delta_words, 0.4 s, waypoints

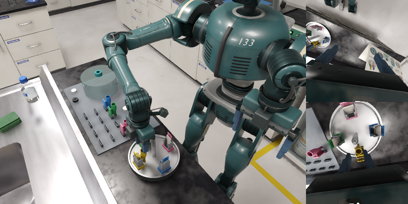R -59 679 518, 0 100 0, 55 0 -83, 37. L 248 473 374, 0 100 0, 68 0 -73, 110. Base. Camera 797, -2 67 74, 100 3 0

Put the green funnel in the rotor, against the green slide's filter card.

R left 66 up 14 away 122 cw 1 L right 0 B500500500
